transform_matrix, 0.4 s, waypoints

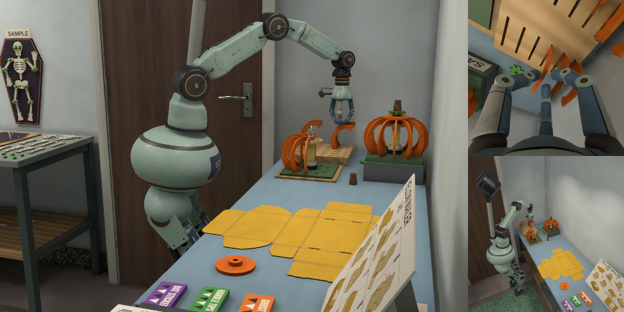R 529 312 936, 0 -3 -100, 16 99 -3, 21, tips 0 -19 146, 16 9 146, -16 9 146. Base. Camera 447 -1857 1307, -16 96 -24, 99 17 -1
matrix: -0.987 0.158 -0.002 0.529 0.158 0.987 -0.035 0.312 -0.004 -0.035 -0.999 0.936; gripper: 0.021; thumb: 0.000 -0.019 0.146; index: 0.016 0.009 0.146; middle: -0.016 0.009 0.146
base: 0.000 0.000 0.000

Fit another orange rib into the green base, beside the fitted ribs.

matrix: -0.988 0.152 -0.007 0.529 0.153 0.988 -0.040 0.312 0.001 -0.040 -0.999 0.914; index: 0.015 0.010 0.146; middle: -0.016 0.010 0.146
